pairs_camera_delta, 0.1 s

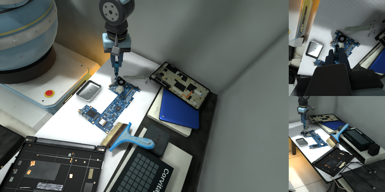R -115 -137 620, -17 56 81, 96 -11 27, 17. Camera 595, 17 -54 -82

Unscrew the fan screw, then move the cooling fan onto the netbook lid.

position x=-3 y=+2 z=+1 rotation rx=+5.0 ry=-15.7 rz=-23.9 grip=-17
